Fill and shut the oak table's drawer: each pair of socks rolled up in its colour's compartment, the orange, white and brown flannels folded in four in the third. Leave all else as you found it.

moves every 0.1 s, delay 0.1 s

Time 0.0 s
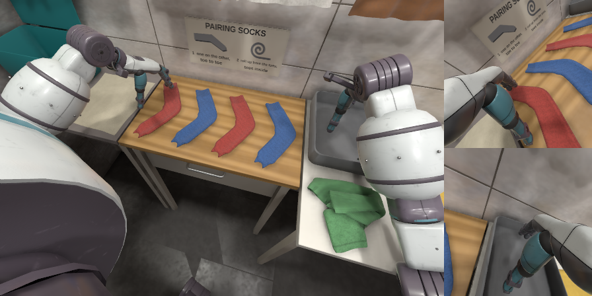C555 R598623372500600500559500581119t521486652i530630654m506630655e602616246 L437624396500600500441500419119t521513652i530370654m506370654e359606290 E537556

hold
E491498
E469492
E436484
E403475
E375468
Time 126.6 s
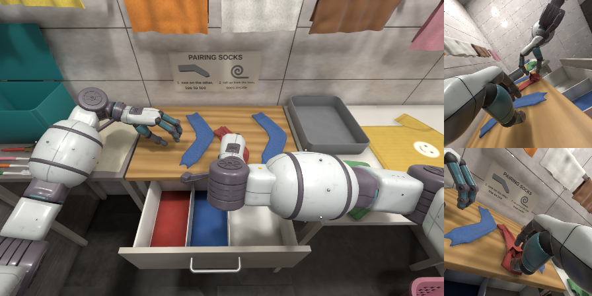C547 R506626352508591540519459589035t521530654i530586655m506586655e612595304 L453626376550586500414550500036t521470654i530414655m506414655e384621275 E500548

R496502487504501499500t500498500i500501500m500501500
R496503488504501499500t500499500
R497508491504501499500t500498500i500502500m500501500
R498512494503501499500t500499500i500501500
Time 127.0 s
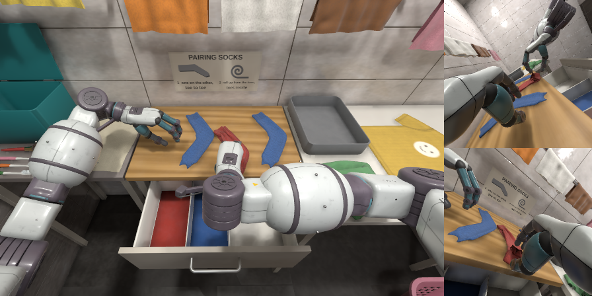C547 R505627348510589545520454587037t521529653i530587655m506587655e610598303 L453626376550586500414550500036t521470654i530414655m506414655e384621275 E500548

R499514496502501499500t500499500i500501500m500501500e496506498
R499513497502501499500m500501500e496504499
R499508498
hold
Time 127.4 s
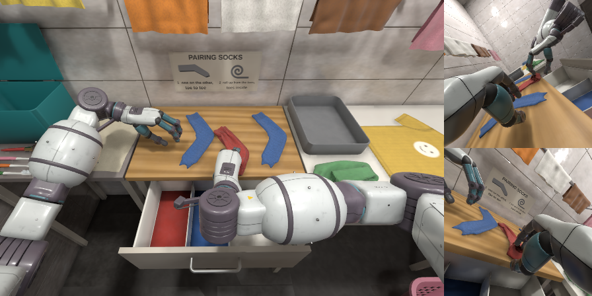C547 R504632346511587548520451585039t521528653i530588655m506588655e608601303 L453626376550586500414550500036t521470654i530414655m506414655e384621275 E500548

hold
R501501504497500501500t500501500i500499500m500499500
R501501507494500502500
R502500508493500502500
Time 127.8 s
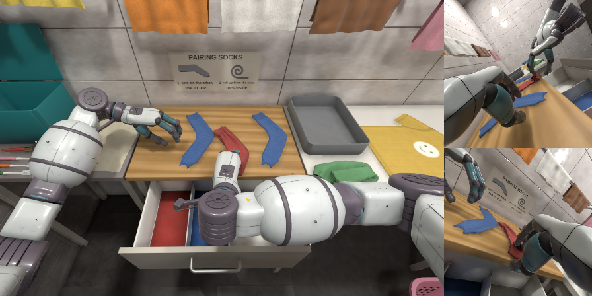C547 R505633347511588546521453586039t521529653i530588655m506588655e609600302 L453627376550586500414550500036t521470654i530414655m506414655e384621275 E500548

R502499507493500502500
R502499507492500502500
R502498507491500502500
R502498508491500502500e504493502
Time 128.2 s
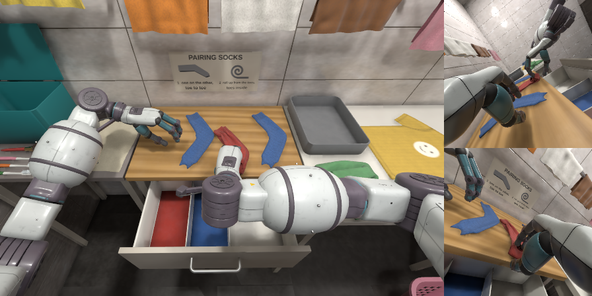C547 R505633350508593535522464591038t521529653i530587655m506587655e610599302 L453627376550586500414550500036t521470654i530414655m506414655e384621275 E500548

R502498508492500502500e504493503
R502498505495500502500
hold
R500499500
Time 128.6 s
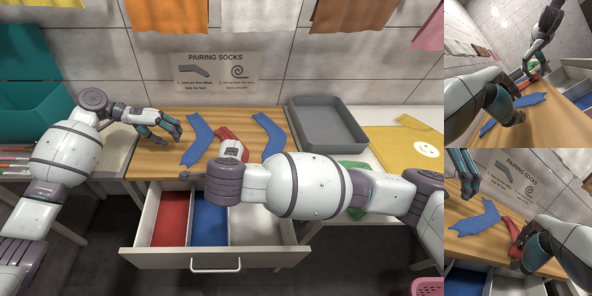C547 R506632352506596526523473594037t521529653i530587655m506587655e612597302 L453627376550586500414550500036t521470654i530414655m506414655e384621275 E500548

hold
R500500501499500500500
R501501504495500501500
R501501507491500502500
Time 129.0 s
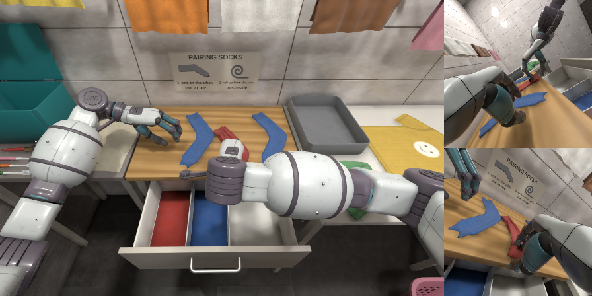C547 R506632352505597524523476594037t521529653i530587655m506587655e612597303 L453626376550586500414550500036t521470654i530414655m506414655e384621275 E500548

R502501509489500503500
R502501509489500503500
R502501506493500502500
hold
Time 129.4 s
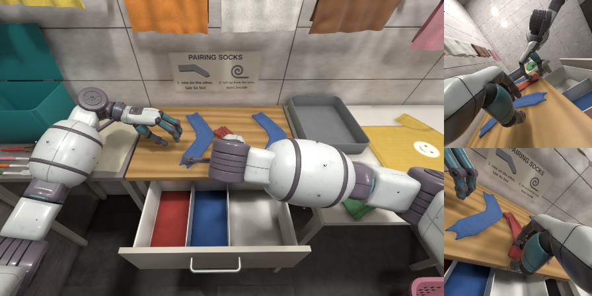C547 R506633355502599510524490597037t521529653i530587655m506587655e612596303 L453626376550586500414550500036t521470654i530414655m506414655e384621275 E500548

hold
hold
hold
R500504500499500500500
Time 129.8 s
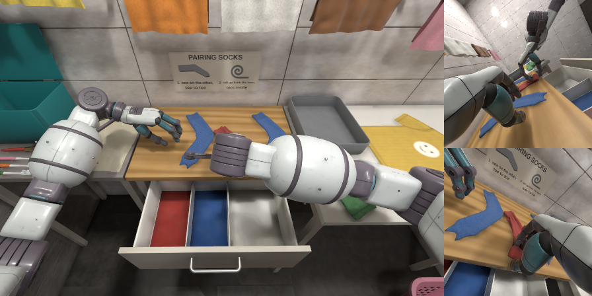C547 R507633355502600509524490597037t521529653i530587655m506587655e612596303 L453626376550586500414550500036t521470654i530414655m506414655e384621275 E500548

R500507500498500500500t500499500i500501500m500501500
R500508500
R500507500e501500499
Re501499500
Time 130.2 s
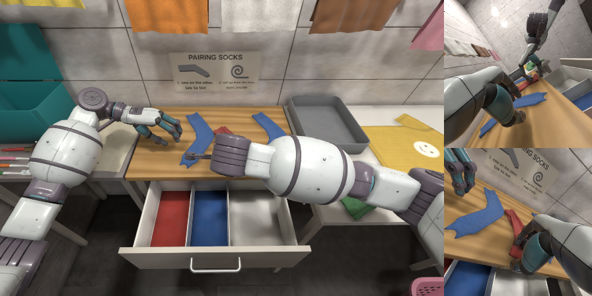C547 R507635355502600508524492597038t521528653i530588655m506587654e612597302 L453626376550586500414550500036t521470654i530414655m506414655e384621275 E500548

hold
Rm500502501
Ri499500500
hold
R500504499
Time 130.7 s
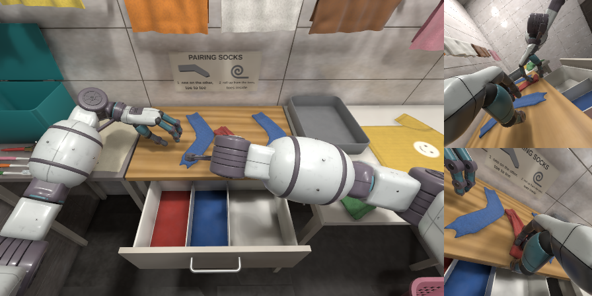C547 R507635355502600508524491597039t521528653i530588655m506587654e612597303 L453626376550586500414550500036t521470654i530414655m506414655e384621275 E500548

R500505496502499500500
R499505492505499499500m500503502
R499506489506499499500i500501500
R499506489506499499500
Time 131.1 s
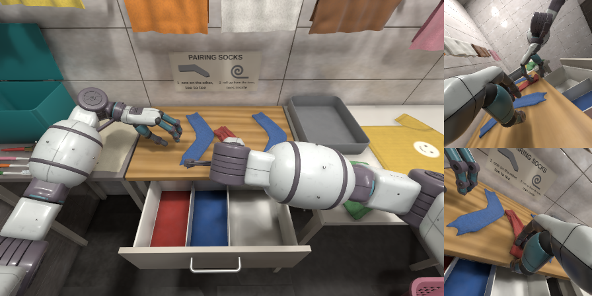C547 R506635353503599515522484596041t521528653i529588655m506591655e613598301 L453626376550586500414550500036t521470654i530414655m506414655e384621275 E500548

R500507489508499498500
R500508490510499498500m500497500
R500508490511498498500i501499500m500496500e502504495
R500508491512498498500m500495500e502503496
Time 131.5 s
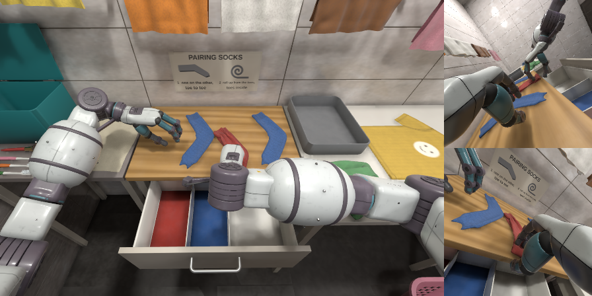C547 R506637349506594532519467593042t521528653i530589655m506593656e613600300 L453626376550586500414550500036t521470654i530414655m506414655e384621275 E500548

R500508492512499498500m500494499
R500508492512499498500m500493499
R500509491512498497500m500492498
R500509490513498497500
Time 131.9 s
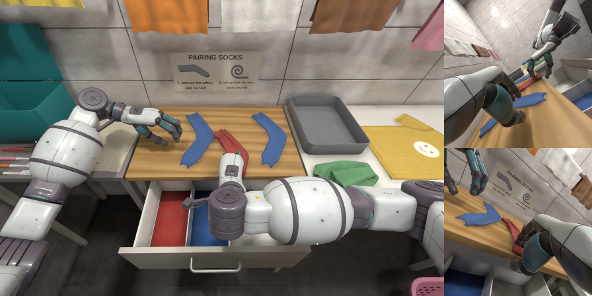C547 R506639347509586550515449585041t521528653i530589655m506591655e613602298 L453626376550586500414550500036t521470654i530414655m506414655e384621275 E500548

R500509490514498498500i500499500m500492498e500506495
R500509490514498498500
R500508491512498498500m500492498e501512489
R500507492510498499500i499499499e502519482
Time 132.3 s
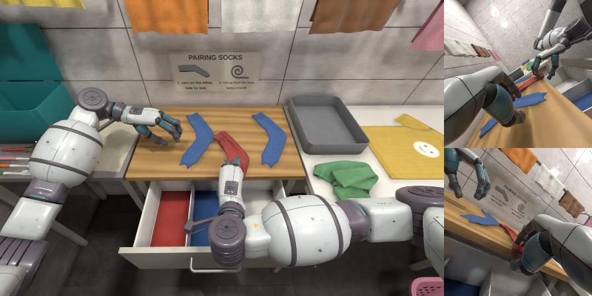C547 R506640344510576565511435575040t521528653i530588655m506590655e613605295 L453627376550586500414550500036t521470654i530414655m506414655e384621275 E500548

R501507493509499499500e503522478
R501506493509499499500m501492498e502521478
Re501513485
R500504498502500500500
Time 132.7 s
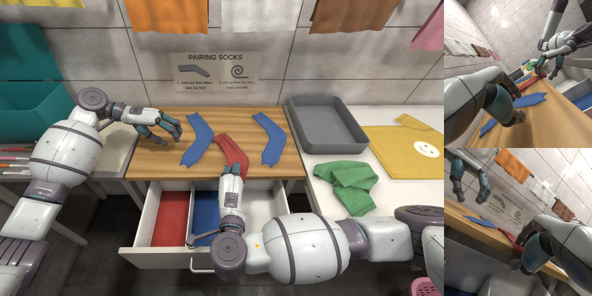C547 R506641342510568573509426567040t521528653i529588654m506589655e614613288 L453626376550586500414550500036t521470654i530414655m506414655e384621275 E500548

Rm500493498
Ri500500501
R501503500
Rt500502500m500496499
R501501501500500500500m500498500e502503496
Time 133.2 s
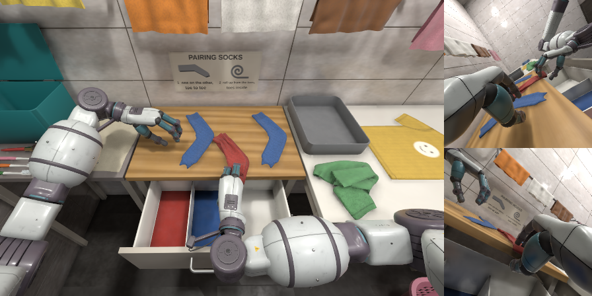C547 R506641342510567574509426566040t521528653i529588655m506588655e614613288 L453626376550586500414550500036t521470654i530414655m506414655e384621275 E500548

R501499501t500505499i500497499e502505492
R501498501501500500500t500501500i500498500m500499500e502507490
R502498501t500502500e502507490
R502499501501500500500t500505499i500496499m500498499e502507490
